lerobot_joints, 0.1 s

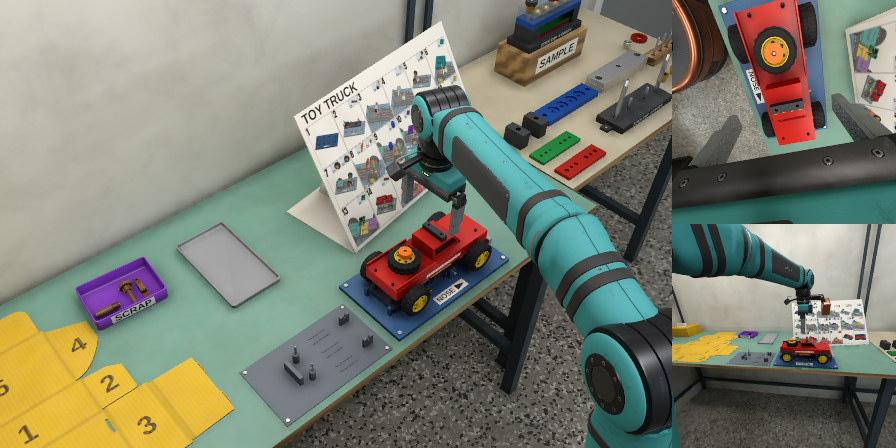R joints 10 4 93 0 83 68, 693 -107 183, 0 0 -100, 98 21 0, 110. Camera -89 504 1098, 64 -33 -70, -47 -88 -1
{"j1.pos": 9.6, "j2.pos": 4.2, "j3.pos": 92.6, "j4.pos": -0.2, "j5.pos": 83.1, "j6.pos": 68.1, "grip.pos": 100}

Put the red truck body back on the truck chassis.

{"j1.pos": 9.6, "j2.pos": 4.2, "j3.pos": 88.8, "j4.pos": -0.1, "j5.pos": 87.0, "j6.pos": 68.1, "grip.pos": 100}
